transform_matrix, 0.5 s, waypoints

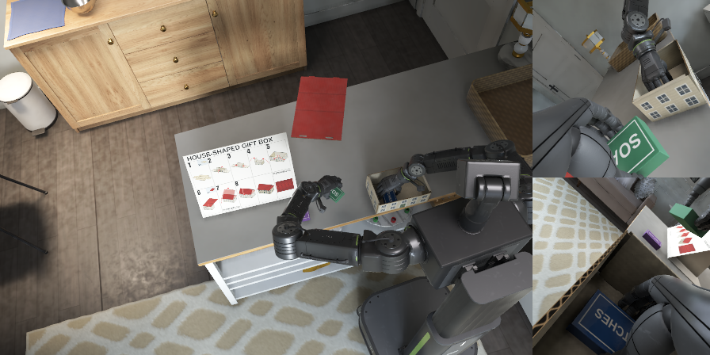R 452 -14 762, 0 0 -100, 14 99 0, 54, tips 12 8 104, 18 78 107, 4 72 105, -11 72 103, -23 73 92. L 490 215 878, 10 -23 -97, -38 89 -25, 46, tips 12 -10 105, 17 -68 105, 4 -69 105, -10 -68 102, -23 -65 92. Base. Camera -323 552 2518, 51 -6 -86, -30 -95 -12
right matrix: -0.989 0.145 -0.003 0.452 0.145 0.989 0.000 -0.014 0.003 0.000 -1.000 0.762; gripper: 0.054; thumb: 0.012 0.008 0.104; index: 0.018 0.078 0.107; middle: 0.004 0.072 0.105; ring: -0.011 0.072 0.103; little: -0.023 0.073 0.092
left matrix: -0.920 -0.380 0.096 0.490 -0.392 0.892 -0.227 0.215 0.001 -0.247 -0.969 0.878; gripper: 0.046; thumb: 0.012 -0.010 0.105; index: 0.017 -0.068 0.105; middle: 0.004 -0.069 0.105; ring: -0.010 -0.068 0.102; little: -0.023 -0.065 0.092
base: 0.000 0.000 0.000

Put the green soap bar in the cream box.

right matrix: -0.989 0.144 0.027 0.451 0.146 0.973 0.181 -0.023 0.000 0.183 -0.983 0.853; gripper: 0.064; thumb: 0.012 0.002 0.104; index: 0.018 0.081 0.106; middle: 0.004 0.077 0.105; ring: -0.011 0.077 0.103; little: -0.023 0.078 0.091
left matrix: -0.923 -0.371 0.099 0.490 -0.384 0.896 -0.223 0.213 -0.006 -0.243 -0.970 0.878; gripper: 0.031; thumb: 0.012 -0.023 0.103; index: 0.017 -0.061 0.105; middle: 0.004 -0.065 0.104; ring: -0.010 -0.066 0.102
